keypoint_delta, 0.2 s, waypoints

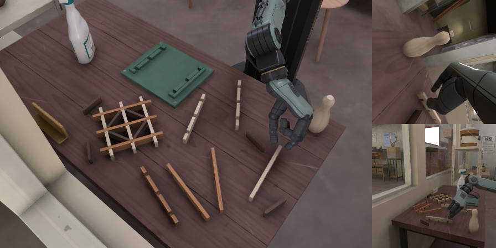R 237 722 472, -24 83 -51, 85 -8 -53, 8, tips 20 37 148, 21 76 150, 8 53 90, -14 49 79. Base. Camera 777, -2 80 59, 100 2 0

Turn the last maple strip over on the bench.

R500509500504500498496501502t500500500i500500500m500500500r500500500 B500500500
